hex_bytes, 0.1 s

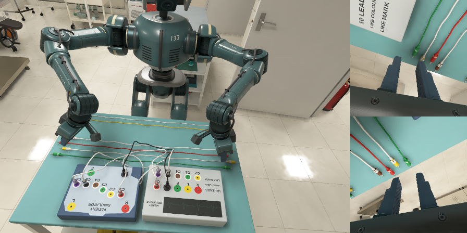R -339 584 432, -51 86 1, -27 -15 -95, 25. L 220 579 395, 28 96 -4, -7 7 100, 26. Base. Camera 708, 6 71 70, 100 -9 0

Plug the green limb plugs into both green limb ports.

7B87FC8F17F26D570AC4A7CB84D8CE7F86EE863C47800800800
